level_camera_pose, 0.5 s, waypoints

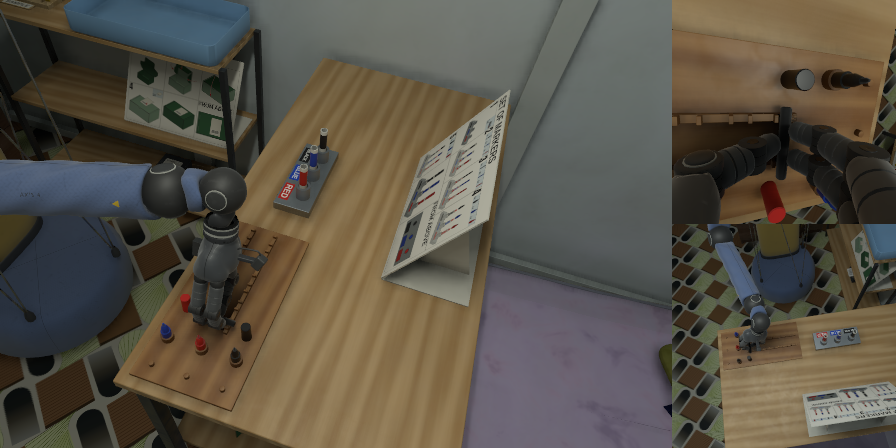R -157 846 489, -8 95 -31, -29 -32 -90, 6, tips 0 -15 176, 15 14 178, -15 14 178. Base. Camera 886, 6 76 65, 100 -8 0
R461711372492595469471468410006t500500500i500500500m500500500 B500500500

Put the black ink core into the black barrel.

R466701385505596474470477407000t500506498i500495498m500493498
